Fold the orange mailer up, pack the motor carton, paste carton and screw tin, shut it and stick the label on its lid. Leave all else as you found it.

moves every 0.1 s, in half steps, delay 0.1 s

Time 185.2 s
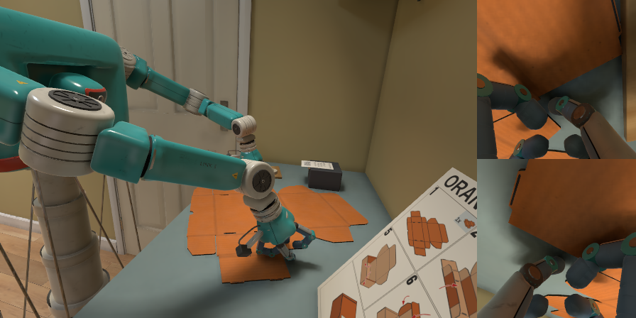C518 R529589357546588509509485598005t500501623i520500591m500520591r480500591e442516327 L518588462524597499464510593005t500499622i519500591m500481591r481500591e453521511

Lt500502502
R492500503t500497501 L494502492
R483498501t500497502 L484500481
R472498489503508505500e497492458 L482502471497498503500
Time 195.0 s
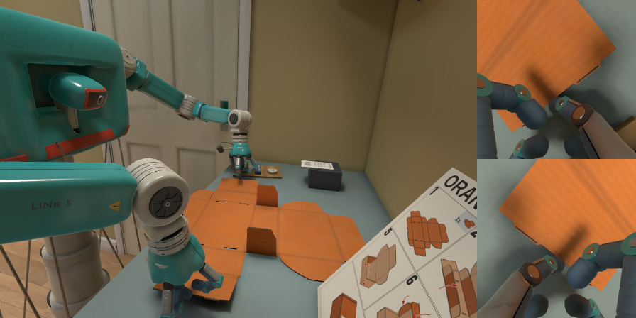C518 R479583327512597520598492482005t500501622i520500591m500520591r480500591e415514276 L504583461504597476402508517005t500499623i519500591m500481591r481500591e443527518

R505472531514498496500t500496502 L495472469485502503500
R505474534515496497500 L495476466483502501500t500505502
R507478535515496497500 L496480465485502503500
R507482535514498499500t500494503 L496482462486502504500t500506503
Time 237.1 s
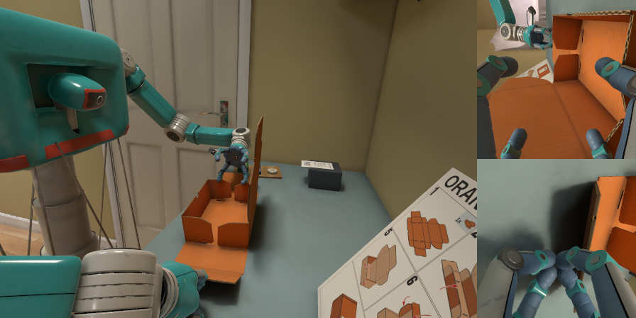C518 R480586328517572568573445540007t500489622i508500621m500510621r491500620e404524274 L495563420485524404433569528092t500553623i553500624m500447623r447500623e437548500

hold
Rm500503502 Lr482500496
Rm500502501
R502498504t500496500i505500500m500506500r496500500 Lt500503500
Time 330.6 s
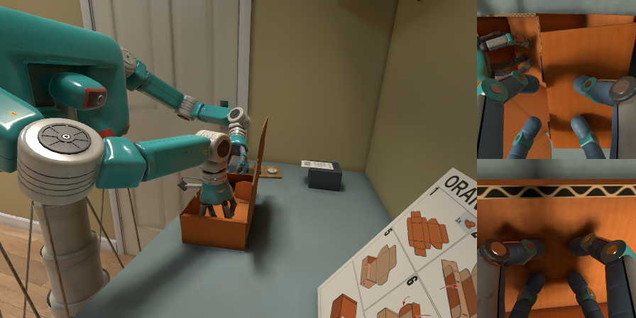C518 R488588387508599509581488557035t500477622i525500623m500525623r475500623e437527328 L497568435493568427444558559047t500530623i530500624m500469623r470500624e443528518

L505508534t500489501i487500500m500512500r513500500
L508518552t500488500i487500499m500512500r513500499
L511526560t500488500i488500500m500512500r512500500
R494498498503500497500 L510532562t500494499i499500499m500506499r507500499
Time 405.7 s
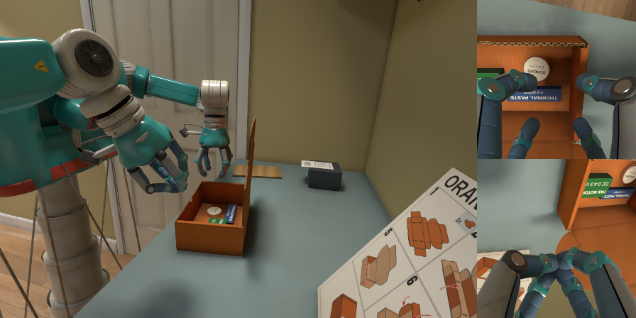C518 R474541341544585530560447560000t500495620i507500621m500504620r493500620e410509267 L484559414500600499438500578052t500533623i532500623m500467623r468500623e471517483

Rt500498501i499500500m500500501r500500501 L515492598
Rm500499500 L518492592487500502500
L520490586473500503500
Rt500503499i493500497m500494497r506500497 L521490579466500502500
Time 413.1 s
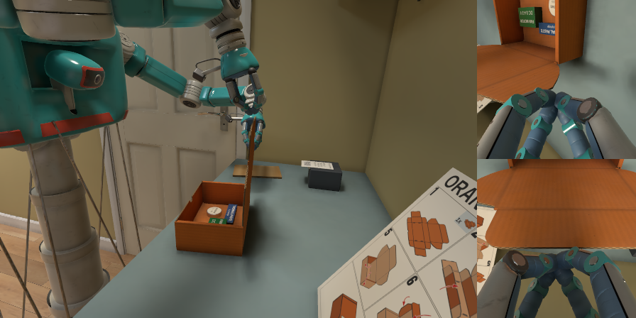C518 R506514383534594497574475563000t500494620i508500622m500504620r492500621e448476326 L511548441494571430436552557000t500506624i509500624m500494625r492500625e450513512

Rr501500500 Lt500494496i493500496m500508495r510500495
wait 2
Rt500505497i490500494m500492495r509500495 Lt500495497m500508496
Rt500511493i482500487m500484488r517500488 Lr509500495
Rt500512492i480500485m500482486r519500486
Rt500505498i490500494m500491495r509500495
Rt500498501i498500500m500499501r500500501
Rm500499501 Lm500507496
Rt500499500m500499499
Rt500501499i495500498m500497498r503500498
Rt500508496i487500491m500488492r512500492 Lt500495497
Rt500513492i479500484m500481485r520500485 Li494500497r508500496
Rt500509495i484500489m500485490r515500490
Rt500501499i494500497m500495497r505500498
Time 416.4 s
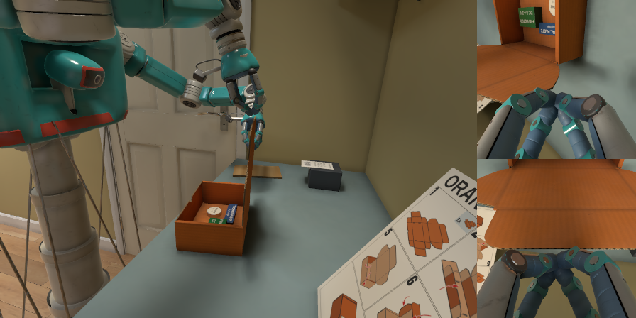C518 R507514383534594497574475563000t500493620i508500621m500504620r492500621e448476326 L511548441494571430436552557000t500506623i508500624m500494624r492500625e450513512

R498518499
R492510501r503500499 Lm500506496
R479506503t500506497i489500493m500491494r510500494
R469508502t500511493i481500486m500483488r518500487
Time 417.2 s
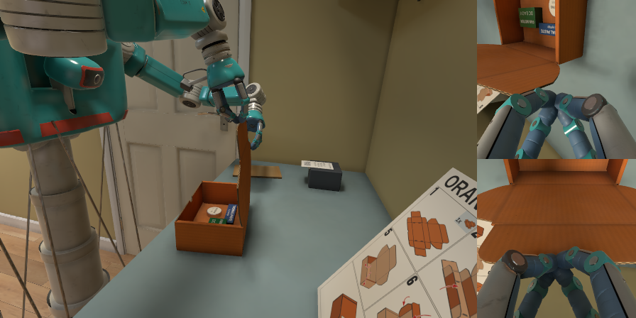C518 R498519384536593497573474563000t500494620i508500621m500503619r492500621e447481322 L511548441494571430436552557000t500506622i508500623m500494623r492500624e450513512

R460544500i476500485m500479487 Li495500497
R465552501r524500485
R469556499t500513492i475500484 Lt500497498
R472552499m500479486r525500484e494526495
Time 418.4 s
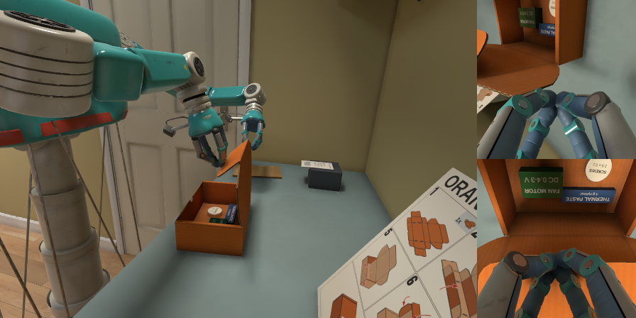C518 R488545385535594497574475563000t500494621i507500624m500502622r493500623e444496319 L511548441494571430436552557003t500508623i508500624m500492623r491500624e450513512

R483448501t500500499i494500496m500497498r505500497 Lt500499500
R484444500t500500499 Lt500502498i493500496m500501497r503500497
R480442501i493500496 Lt500500497i491500495m500504496r505500496
R480446483506498500500i493500496 Lt500500498m500503497
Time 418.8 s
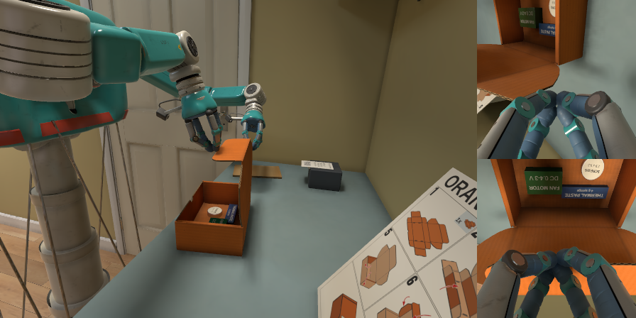C518 R484534385535594497574475563000t500492622i509500624m500503622r491500624e445492318 L511548441494571430436552557004t500509622i507500624m500492623r492500624e450513512

R489452443520492499500m500497498 Li493500496r504500498
R496464410530490499500
R500470397533488499500t500502499r506500496
R506482405533488499500e428512382
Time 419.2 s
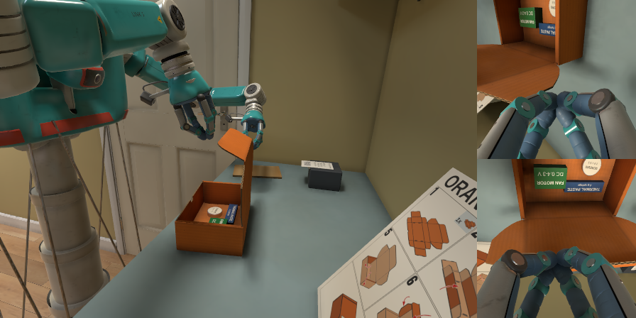C518 R482525371535593514570464562000t500492622i509500624m500503622r491500624e440490302 L511548441494571430436552557004t500509621i505500624m500492622r493500623e450513512

R512502415533490505500t500503499
R518516421532492512500i494500496r506500497
R524526420534492513500 Li494500497
R526530424534492513500m500497498r505500497
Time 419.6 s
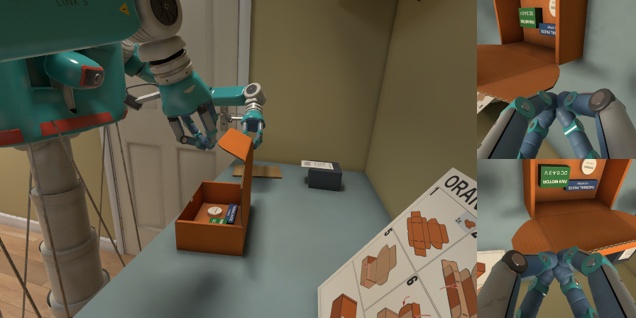C518 R485526353529588539568453556000t500492622i509500624m500503622r491500623e424494281 L511548441494571430436552557004t500509621i505500624m500492622r493500623e450513512

R525532434532492512500i494500497
R528540450529494512500
R534556464525496514500 Lm500503498
R542566476521498516500
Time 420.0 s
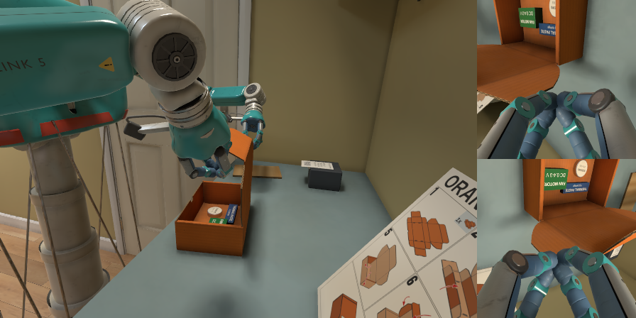C518 R491535340519578560570447548000t500492622i509500624m500503621r491500623e416501277 L511548441494571430436552557004t500509621i505500624m500492622r493500623e450513512

R543570487520498517500
R535558493515498513500
R517528499508500507500
R503504500
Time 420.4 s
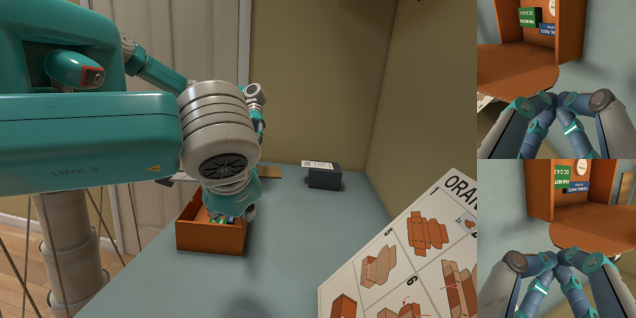C518 R499549337509571570575449542000t500492622i509500624m500503621r491500623e422508286 L512548441494571430436552557005t500509621i505500624m500491622r493500623e450513512

Ri494500497m500498498
hold
hold
Rr505500498
R496496499m500497499
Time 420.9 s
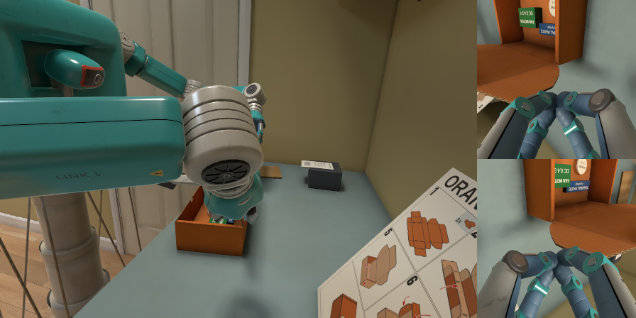C518 R499549337509571570575449541000t500493622i509500624m500504621r491500623e422509287 L512548441494571430436552557005t500509621i505500624m500491622r493500622e450513512

hold
hold
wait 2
Ri495500497
hold
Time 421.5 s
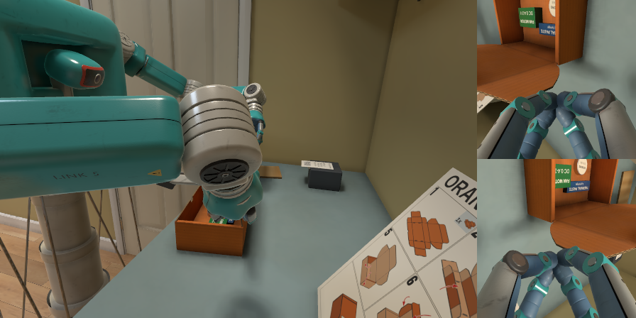C518 R499549337510571570575449541000t500493622i509500624m500504621r491500623e422509287 L511548441494571430436552557005t500509621i505500624m500491622r493500623e450513512

Lm500503499
hold
hold
Rr504500497
Lm500503498
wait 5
Rm500498498
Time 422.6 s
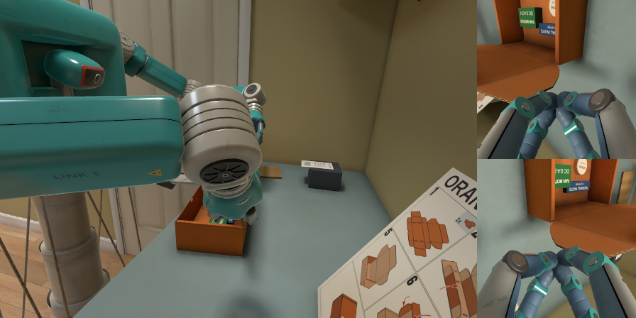C518 R499548337510571570575449541000t500493622i509500623m500504621r490500623e422509287 L511548441494571430436552557005t500509621i505500624m500491622r493500622e450513512

hold
hold
Rm500498499
hold
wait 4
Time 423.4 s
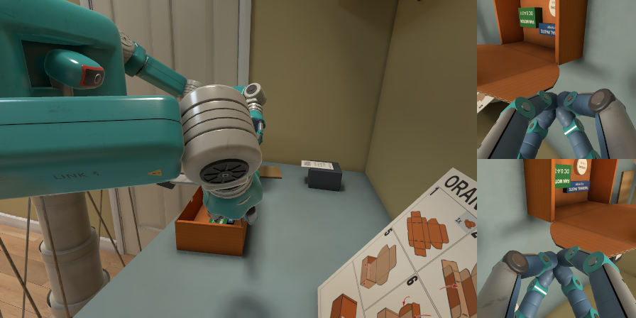C518 R499549337510571570575449541000t500493622i509500623m500504621r491500623e422509287 L511548441494571430436552557005t500509621i505500624m500491622r493500622e450513512

hold
hold
R498498517500500497500 L500498479
R498498533500502494500 L502498462500502497500
R498498533 L500496463
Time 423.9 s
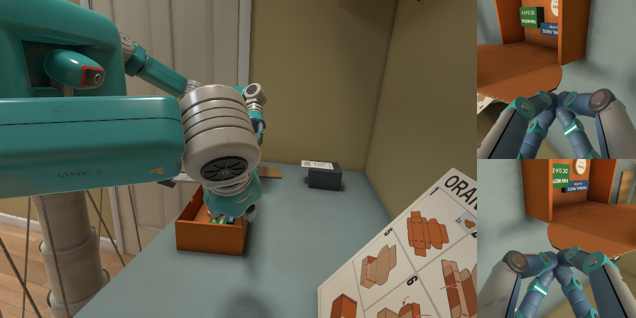C518 R499549340511571570574448541000t500493622i509500623m500504621r491500623e422509287 L512548438494571430437552558005t500509621i505500624m500491622r493500622e450513511

R496496523 L497496476
R490496515 L486498488
R481498510 L477498496
R474498512 L470498495
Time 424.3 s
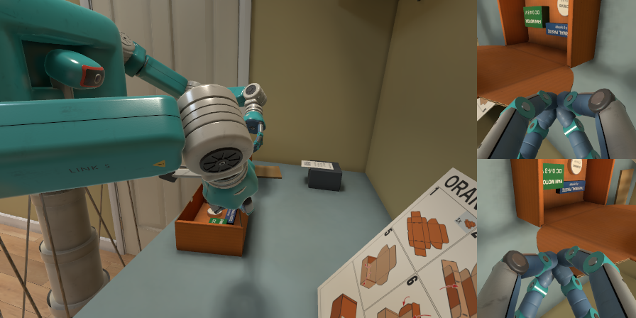C518 R498549344512571570574447541000t500493622i509500623m500503620r491500623e422510288 L510548434494571430437552558004t500509621i505500624m500492621r493500622e451514509

R469498518 L467498490
R468498525i496500498 L465498485m500501500
R468498531 L463498479i495500497
R470500535t500503499 L463498473
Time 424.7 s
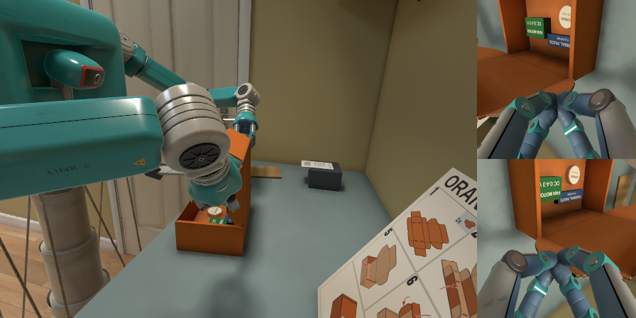C518 R492549347512571570574447541000t500492622i510500623m500501619r490500623e418512285 L504548433495571430437552558003t500509621i505500624m500493620r493500623e448515512

R476502537m500501500 L467498471
R482500540m500501500 L474498466m500501500
R487498542 L479500463m500501500
R497498543t500502499e514500515 L489498461m500501500
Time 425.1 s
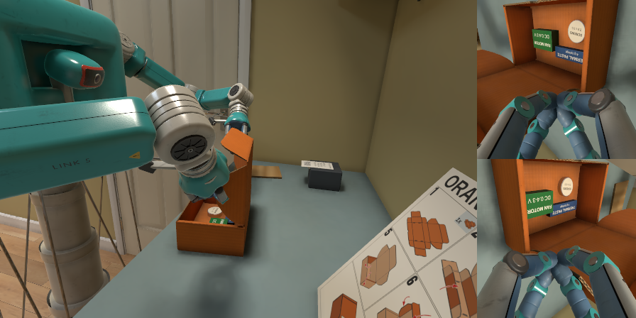C518 R487549354512571570574447541000t500492622i510500623m500502619r490500623e416514285 L498549426494571430438552558003t500509621i506500624m500493620r493500623e446517512

R504498541 L497498461
R511498536 L502498462
R513498530 L506498468
R509498521t500502499 L504498480
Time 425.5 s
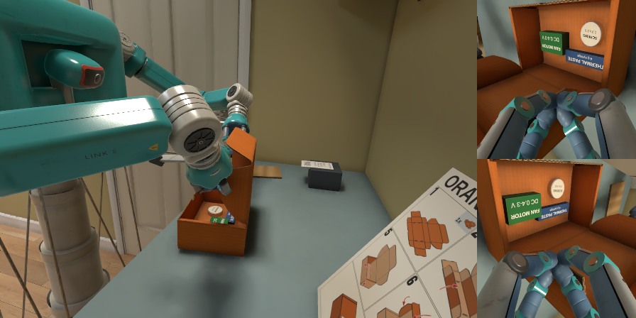C518 R489549362512570570574447541000t500492622i510500623m500503620r490500623e419514288 L497549418494571430437552558004t500509621i506500624m500492621r493500623e449518507

R502498507 Lm500501499
hold
Ri495500497 Lm500500499
Li495500497
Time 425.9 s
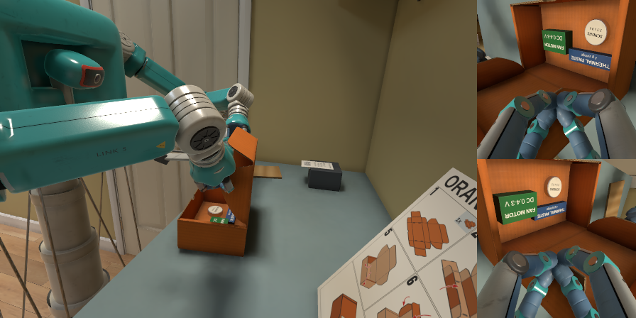C518 R490549364512570570574447541000t500492622i510500623m500503620r490500623e421514290 L498549416494571430437552558004t500509621i506500623m500492620r493500623e450519505

R498498499
R494498482t500494501i504500501m500509503r496500501 L498498517t500507502i504500501m500492503r495500502
R489498461t500476503i526500504m500531506r474500504 L498498538t500527504i527500503m500471505r474500504
R491498450t500461502i543500502m500543505r459500502 L502496552t500537502i544500501m500456503r459500502
R498496448i542500499m500543501r459500499 L508496555t500535500m500457501r458500500
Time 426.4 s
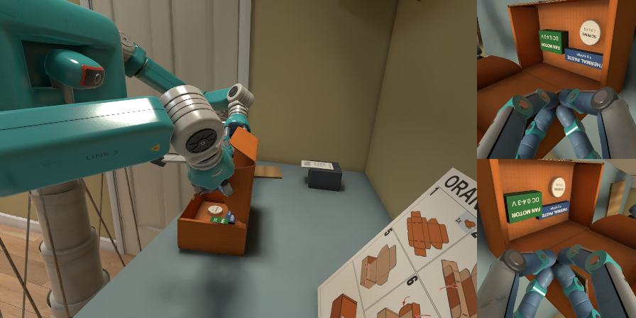C518 R489549360512571570574447541011t500486623i514500624m500510622r485500624e419514288 L498549420494571430437552558018t500517623i510500624m500486622r488500624e448518508

R504496450t500476498i527500497m500539496r473500497 L515498547t500523498i529500497m500465496r472500497
R506498460i512500497m500529494r487500497 L515498537t500511498m500477495
R506498466i503500498m500521494r496500499 L514498533t500504499r495500498
R508496470 L513496530i502500499m500496498
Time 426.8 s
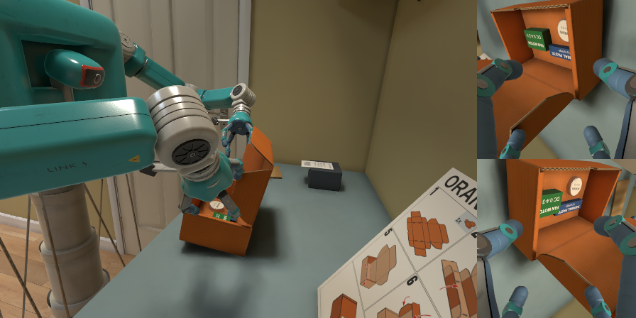C518 R489549349512570570574447541091t500450624i553500624m500555623r447500624e416513284 L501549431494571430438552558097t500552623i550500624m500442622r449500624e446517513

R511496475502504504500m500500499r501500500 L516496522499496504500t500499501m500507502
R514496483503512508500i499500500m500490503 L516496512498490509500m500510503
R512496492505516512500m500488504 L513496506497484513500t500499500m500509502r501500500
R508496497507520517500m500490503r501500500 L511496502498480517500m500506501
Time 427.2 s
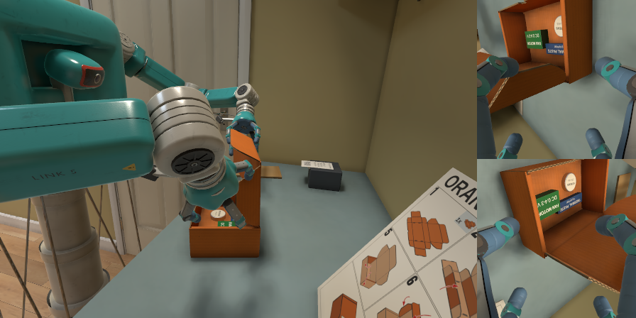C518 R492549344513570570578449537100t500449623i553500623m500562620r447500623e416512283 L504548435494570429434551555097t500553623i552500623m500442622r447500623e447516513

R508494499508522518500m500494502 L508496499497478519500
R511496499508522518500i499500500m500496501r501500500 L511496496497478519500m500502500
R513496501506522518500r501500500 L513496498497478519500
R514496502506522518500 L514494496497478519500
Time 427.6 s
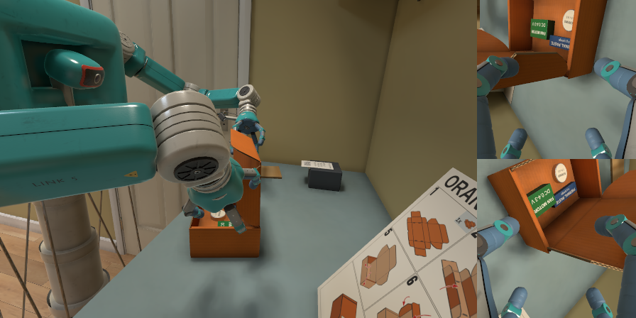C518 R494548343515567572588458521091t500448623i552500623m500553623r447500623e417512284 L507548435496568427420542542091t500552623i552500623m500447623r448500623e447516513

R513496501508522518500 L514494496497478519500
R513494501508522518500 L514496496497478519500
R513494501507522517500 L511496496497478519500
R514494502507522517500 L513496498497478519500
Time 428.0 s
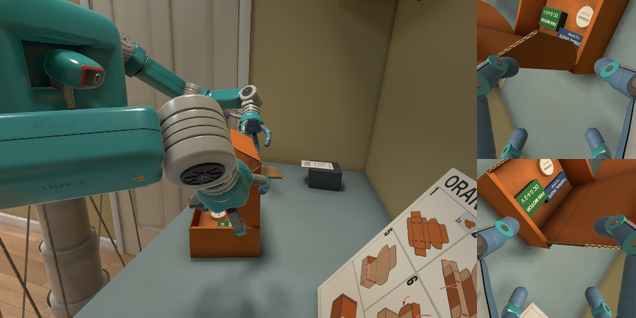C518 R498548343518565574595470503090t500448623i552500623m500552623r448500623e418512285 L511548434499566425408530527091t500552623i552500623m500448623r448500623e448516511

R514496502508522518500 L513496498497478519500
R513496501508522518500e507494501 L512494495496478517500
R513496501507522517500 L512494495496478517500e506496500
R513494501507522517500 L513496498497478519500
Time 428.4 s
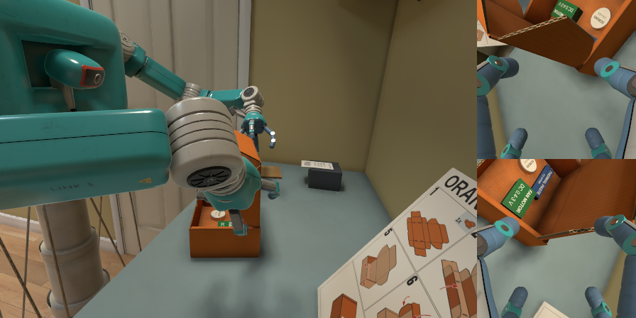C518 R501548343522563574598484485090t500448623i552500623m500552623r448500623e419512286 L514547434503564423402516510091t500552623i552500623m500448623r448500623e449516510

R507496501505514512500 L508496499499486513500
L501496498499496504500
hold
hold
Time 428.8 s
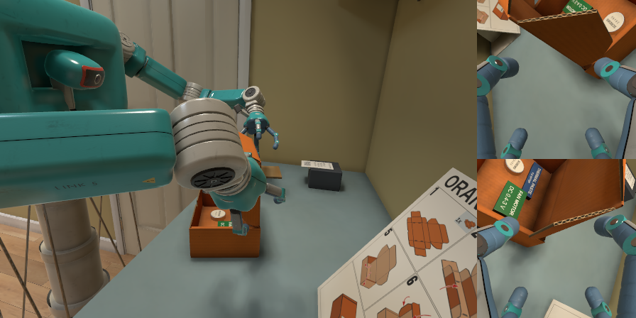C518 R503547343524563574596493475090t500448623i552500623m500552623r448500623e420511287 L516547433505563423400507500091t500552623i552500623m500448623r448500623e450515510

hold
hold
R522498506500492500500 L491498498500490500500
R546498511499482502500 L487498494500482503500
R551496515499480502500 L488498495500482503500
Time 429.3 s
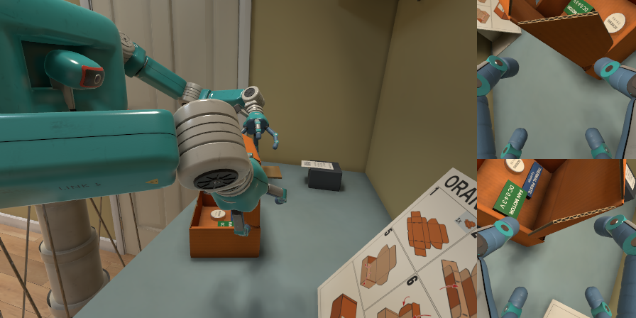C518 R505547343522563575597493477090t500448623i552500623m500552623r448500623e423511289 L515547433507563423400507497091t500552623i552500623m500448623r448500623e449516511

R545496512499482502500 L490498496500482503500
R531494516500488500500 L492494488500486500500
R515492529500494500500 L498494475500494500500
R502496534 L502494464
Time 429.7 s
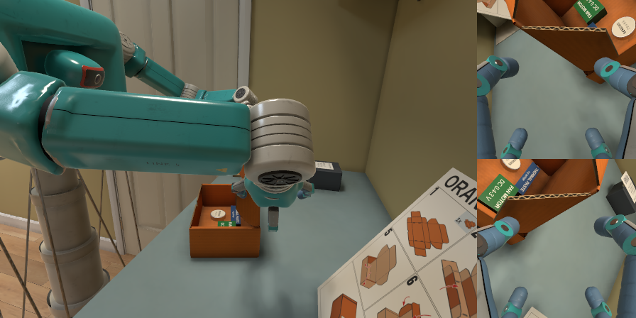C518 R515547347511563577599494490090t500448623i552500623m500552623r448500623e437503305 L514547431516563424402506484091t500552623i552500623m500448623r448500623e446517513

R494498534 L499496462
R487498534 L492496464
R481496534500502497500 L483496467500500497500
R473498525501502487500 L476496476501500487500t500500501
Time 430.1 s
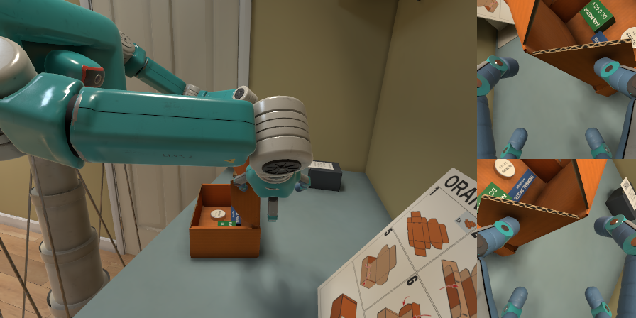C518 R515547354511563577599494491090t500449623i552500623m500552623r448500623e437504307 L514546423516563424402505483091t500552623i552500623m500448623r448500623e448518509

R464498511501500474500 L465498485501500474500
R459500501503500466500t500499500 L458500493502500464500
R459502499504500461500e438540443 L460502497502500462500
R460506500504500461500 L464506498500500463500
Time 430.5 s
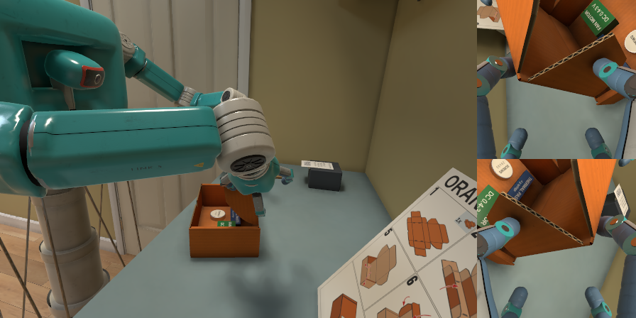C518 R508547357521560577597477491089t500449623i552500623m500552623r448500623e427513297 L507547420527560425404522484090t500551624i552500623m500448623r448500623e443520513

R465510501503500463500t500499500 L464510498500498463500
R466514500503500463500 L467512498500498460500
R469516499502500462500t500499500i499500500 L467514498500500460500
R472518499502500462500 L472516499502500462500t500500499
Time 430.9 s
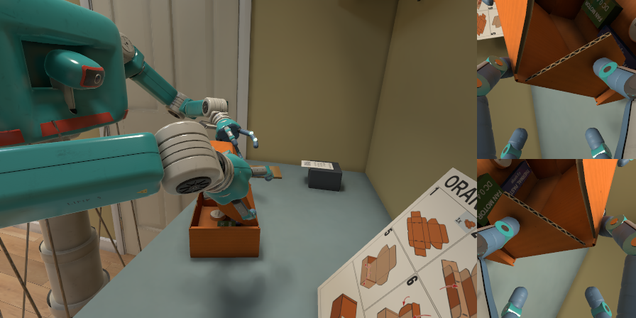C518 R501549357538550578586451490090t500449623i552500623m500552623r448500623e414521289 L500549419543550425415549484090t500552624i552500623m500448623r448500623e433527517

R474522499502500462500 L474518499500500463500
R474524499503500463500 L477520499500498463500i499500500
R476524500504500461500i498500500 L477522499502498462500
R483520501502502470500 L483518498502498470500
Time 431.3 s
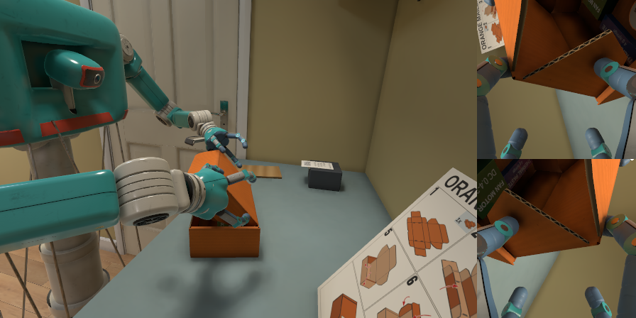C518 R496554357550537578569429490090t500448623i553500623m500552623r448500623e401531289 L495553419555537425432572485090t500552623i552500623m500448623r448500623e420535516

R493510499500502484500i497500500
R500502500 L500500500500500497500
hold
Rt500501500i497500500 Lt500500501
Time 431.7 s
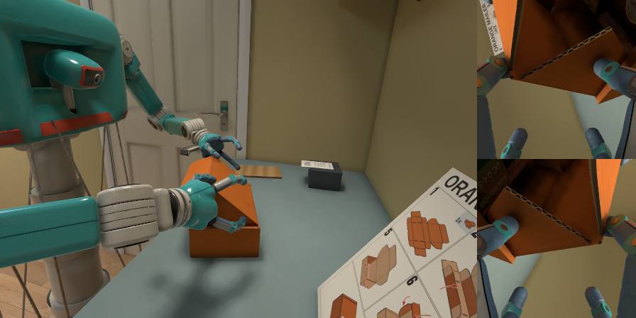C518 R493556357555529578558420489091t500448623i552500623m500552623r448500623e396536292 L493556419560530426442580485090t500552623i552500623m500448623r448500623e414539514

hold
R495490488
R487474463
R484468457492496503500t500501500
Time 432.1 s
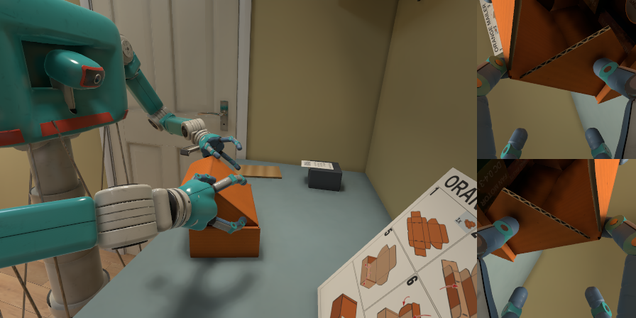C518 R493555355555529578559420489090t500448623i551500623m500552623r448500623e395536291 L493556419560530426442580485090t500551623i552500623m500448623r448500623e414539515

R490472478478492507500i500500501
R496474499471490509500i501500500
R495470506470488511500
R492468506468488512500i501500500
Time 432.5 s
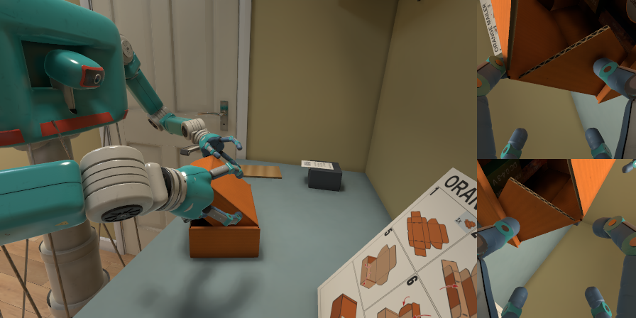C518 R491550351548545575563423505089t500449623i551500623m500552623r448500623e397527282 L493556419560530426442580485090t500552624i552500623m500448623r448500623e414539515

R492466506468490512500e547438480
R492464509467490511500
R492464509467488511500 Lt500500499
R491466511468488512500
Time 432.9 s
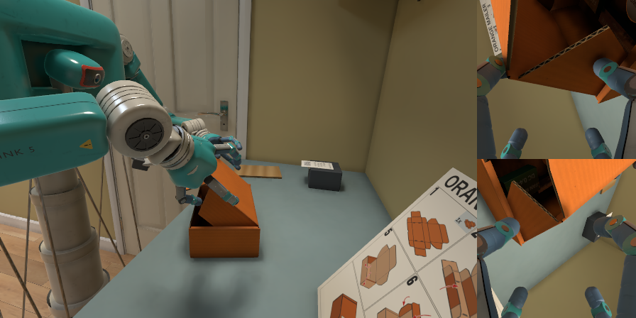C518 R489543352538566565569433528089t500449623i551500623m500552623r448500623e407514278 L493556419560530426442580485090t500551624i552500623m500448623r448500623e414539515

R491470513468490512500
R491474519470490511500
R492476522470488511500 Lt500501500
R489478528467490511500
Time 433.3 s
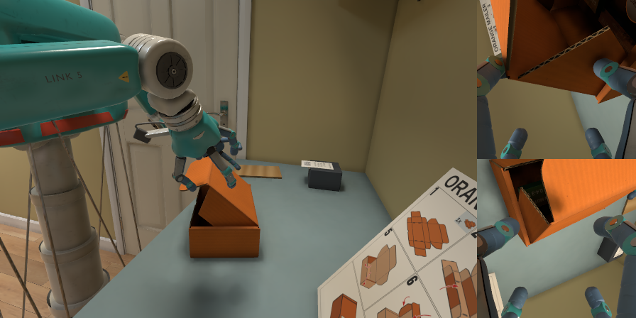C518 R487537355526583550571448548089t500449623i551500623m500552623r448500623e418504280 L493556419560530426442580485090t500551623i552500623m500448623r448500623e414539514

R488480538465492510500
R486486549465492507500
R484492561465494507500 Lt500501501
R483498565466494505500
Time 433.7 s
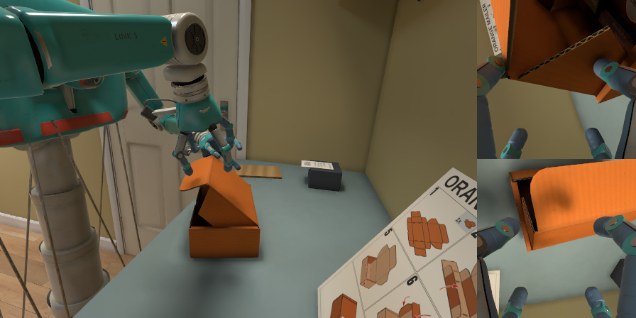C518 R485535364517594528570468563089t500449623i551500623m500552623r448500623e431495290 L493556419560530426442580485090t500552623i552500623m500448623r448500623e414539515

R485500566466492505500
R487504560469494508500 Li499500501
R488510550475496507500
R488526532483496507500
